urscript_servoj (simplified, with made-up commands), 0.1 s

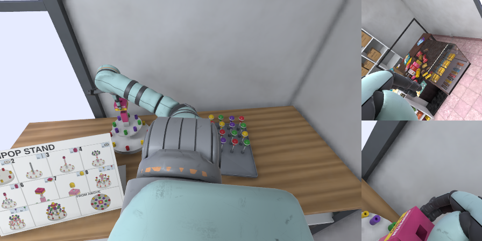R joints -2 54 25 90 55 -109 94, 318 -682 228, 0 0 -100, 17 -98 -1, 45, tips 12 9 104, 20 67 105, 5 67 105. L joints 105 90 -62 108 131 -108 80, 416 291 606, 0 0 -100, -100 0 0, 81, tips 13 10 103, 18 -89 104, 3 -90 105. Torso joints 431. Base. Head -85 44. Camera 0 -83 719, 6 -72 -69, -100 -9 0
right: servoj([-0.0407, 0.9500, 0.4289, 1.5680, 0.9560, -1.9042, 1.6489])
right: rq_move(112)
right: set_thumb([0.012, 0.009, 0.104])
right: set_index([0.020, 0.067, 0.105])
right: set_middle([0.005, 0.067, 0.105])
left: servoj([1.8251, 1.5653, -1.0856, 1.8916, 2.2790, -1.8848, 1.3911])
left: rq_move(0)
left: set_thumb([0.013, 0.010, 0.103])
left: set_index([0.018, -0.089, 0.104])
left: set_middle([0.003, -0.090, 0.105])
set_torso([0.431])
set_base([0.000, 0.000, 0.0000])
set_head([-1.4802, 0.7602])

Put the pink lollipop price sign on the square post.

right: servoj([-0.0435, 0.9437, 0.4209, 1.5610, 0.9412, -1.8841, 1.6443])
right: rq_move(158)
right: set_thumb([0.014, 0.022, 0.103])
right: set_index([0.020, 0.059, 0.104])
right: set_middle([0.005, 0.060, 0.104])
set_base([0.000, 0.000, 0.0002])
